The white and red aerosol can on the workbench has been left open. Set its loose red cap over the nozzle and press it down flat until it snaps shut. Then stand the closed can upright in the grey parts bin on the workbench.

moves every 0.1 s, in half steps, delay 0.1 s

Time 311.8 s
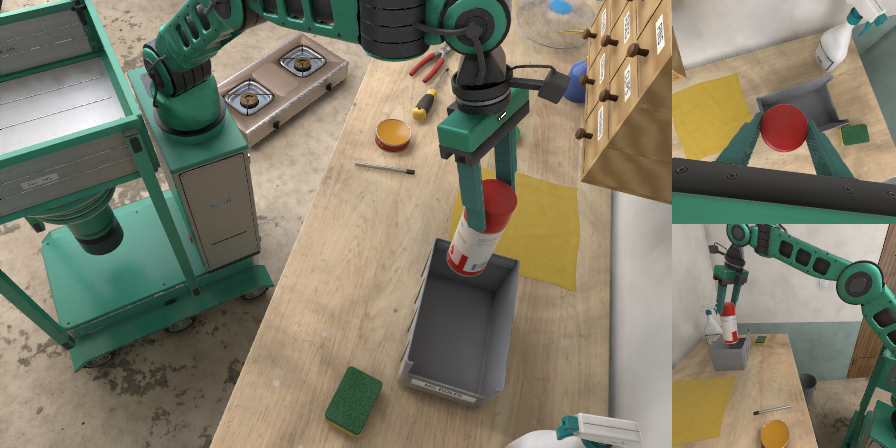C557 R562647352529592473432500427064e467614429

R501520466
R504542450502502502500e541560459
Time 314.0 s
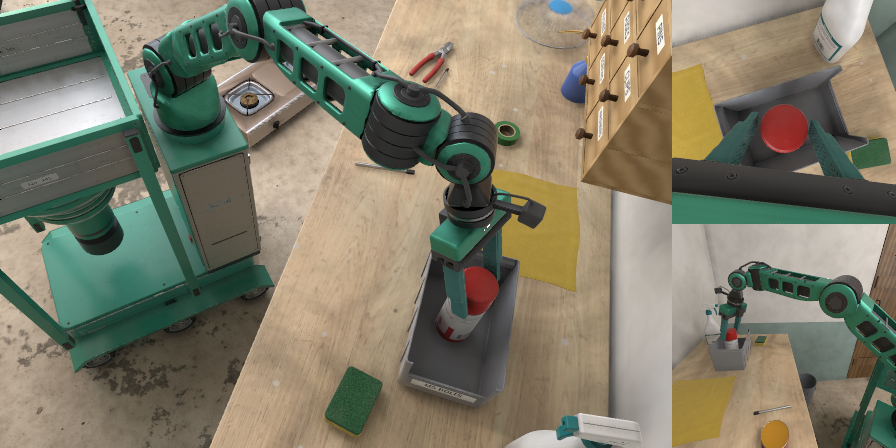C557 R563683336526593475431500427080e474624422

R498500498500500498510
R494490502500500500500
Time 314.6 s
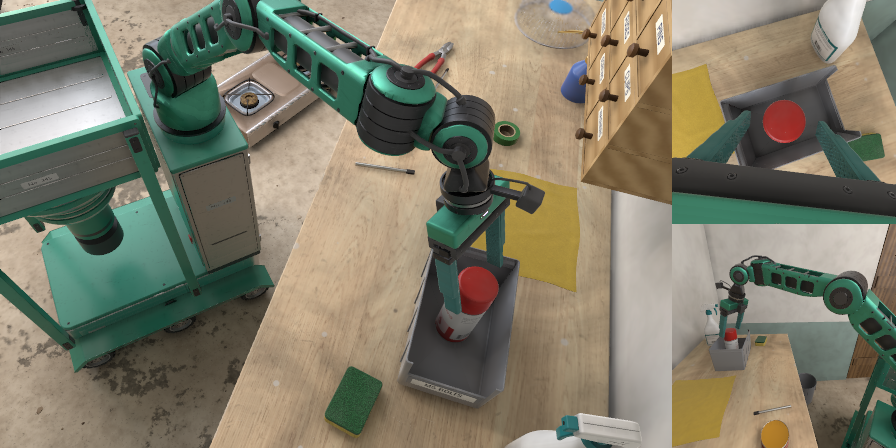C557 R561676338526593475431500427102e472621424

R458422533502500502500
R457426535
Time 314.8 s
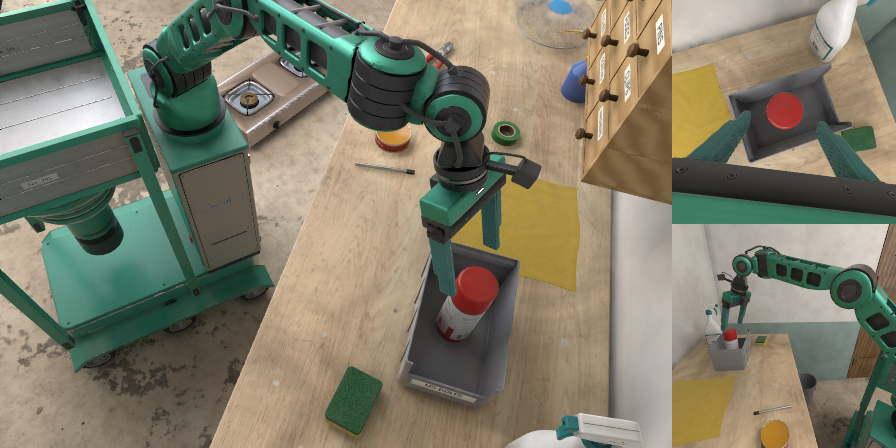C557 R557667342526593475431500427102e469617427

R455436535502500502500
R462448533
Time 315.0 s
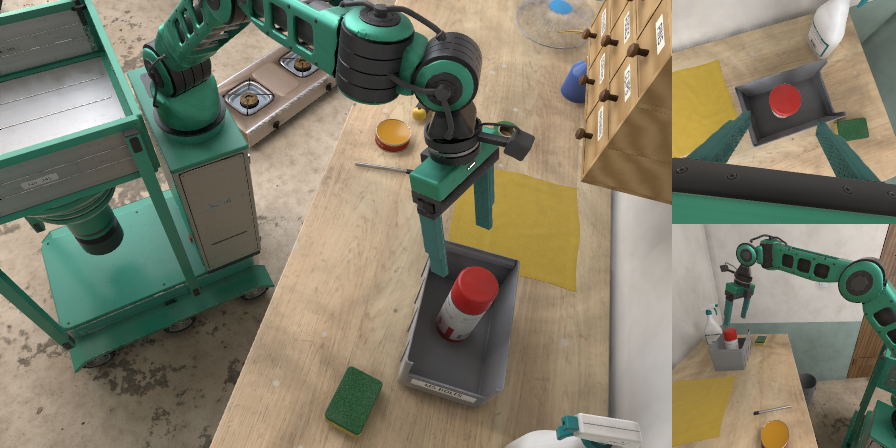C557 R553660346526593475431500427102e464612429

R470464524
R483482513
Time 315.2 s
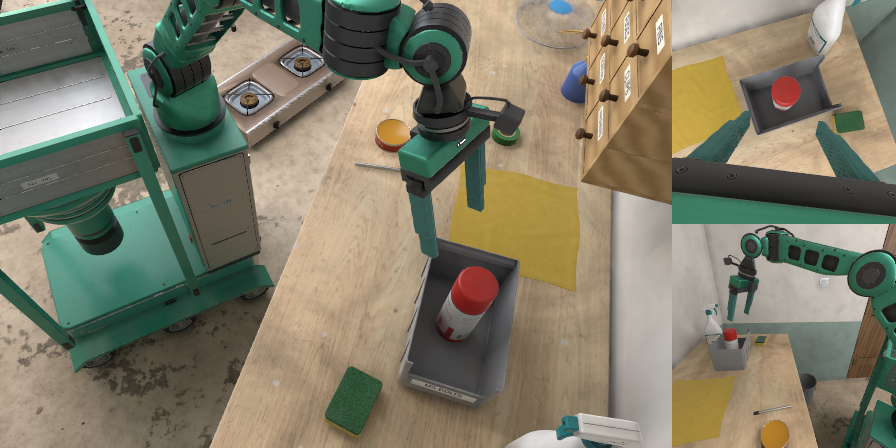C557 R549655350526594476431500427102e461608433

R492492505
hold
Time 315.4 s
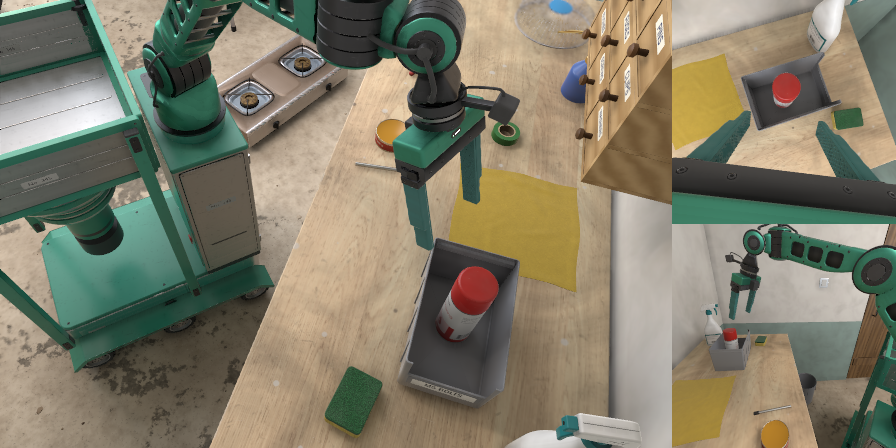C557 R547653351525594476431500427102e459606435

hold
hold
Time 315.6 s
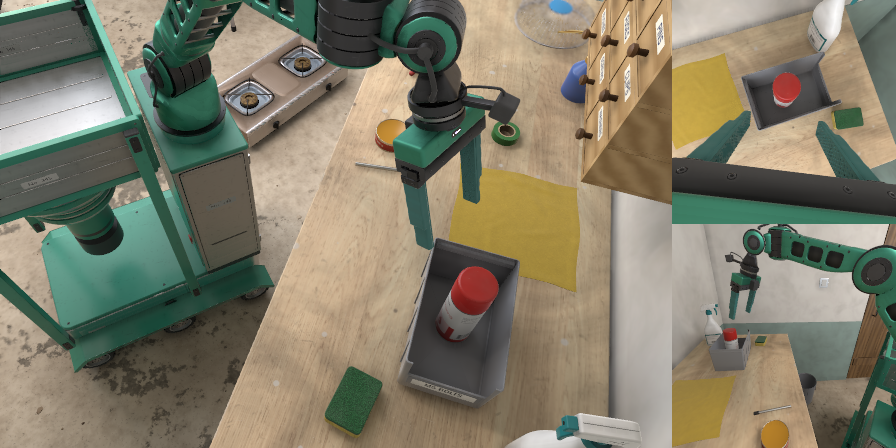C557 R547653351525594476431500427102e459606435

hold
hold
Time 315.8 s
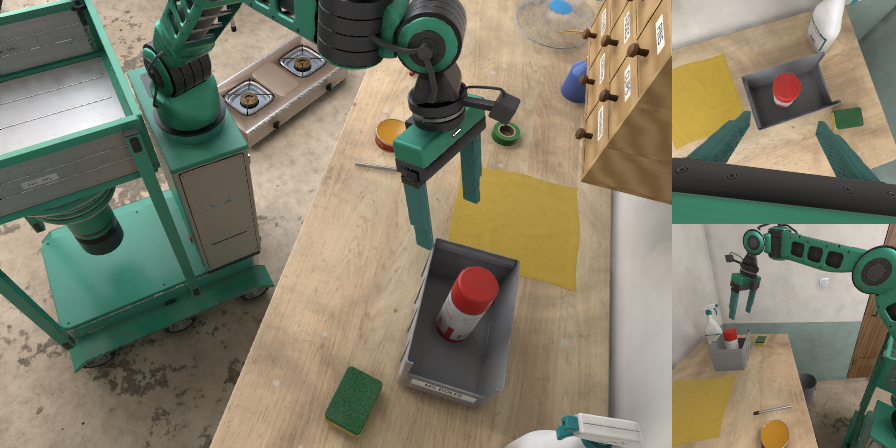C557 R548653351525594476431500427102e459606435

hold
hold
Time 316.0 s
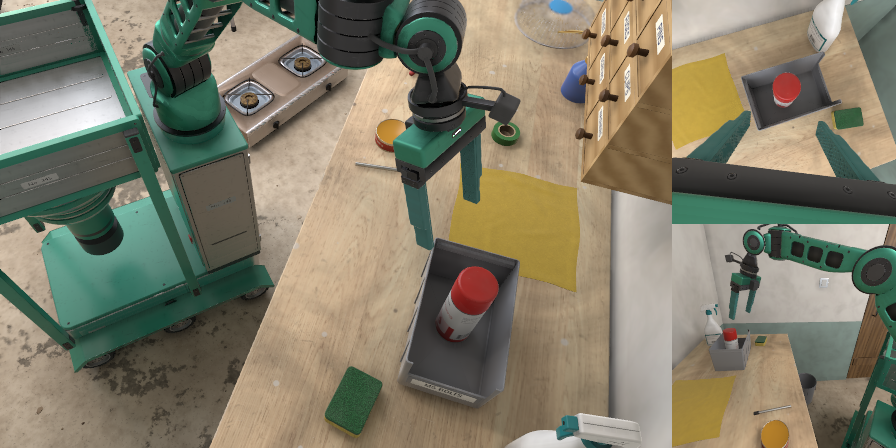C557 R548653351525594476431500427102e459606435

hold
hold
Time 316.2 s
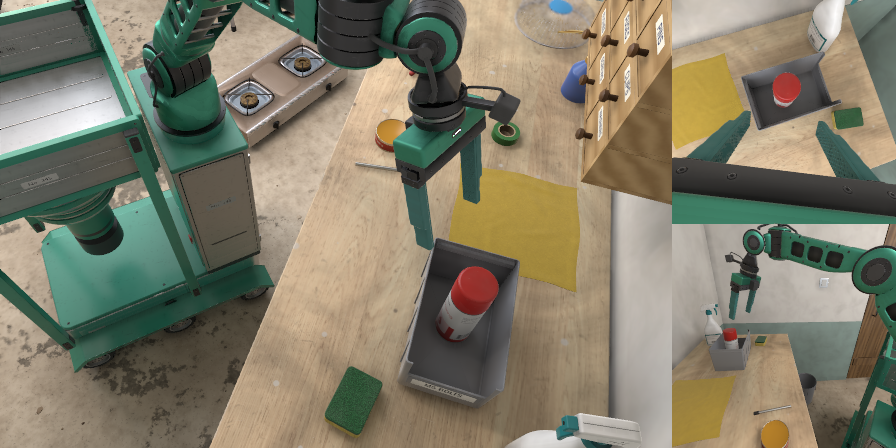C557 R548653351525594476431500427102e459606435

hold
hold
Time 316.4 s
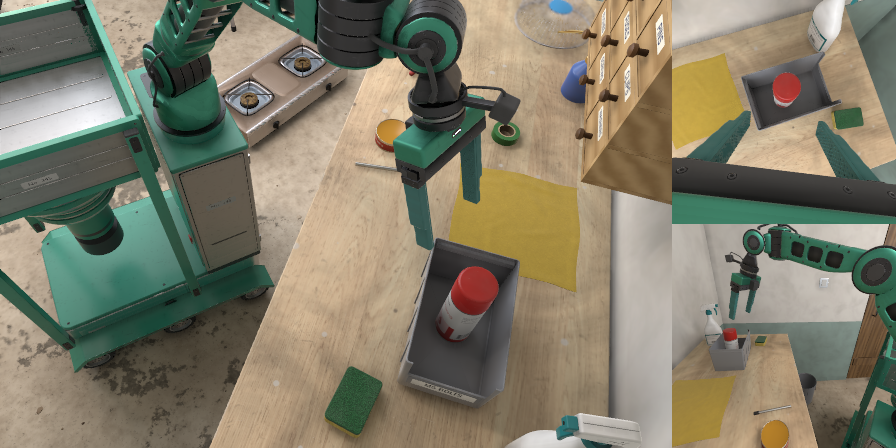C557 R548653351525594476431500427102e459606435

hold
hold
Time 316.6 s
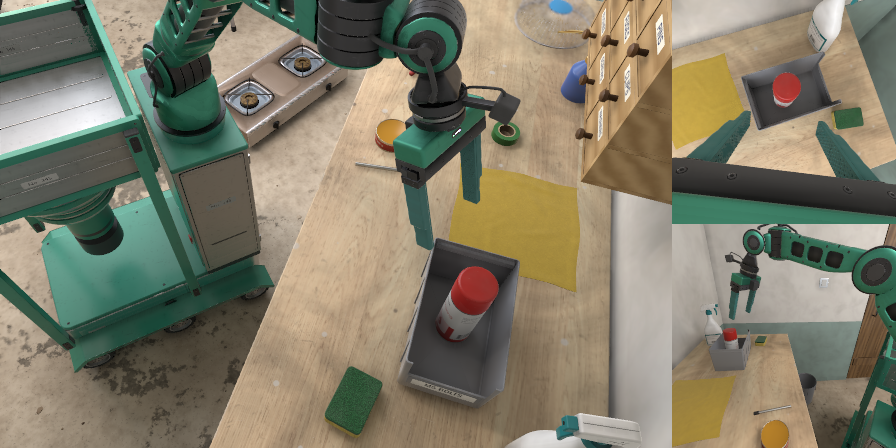C557 R548653351525594476431500427102e459606435

hold
hold
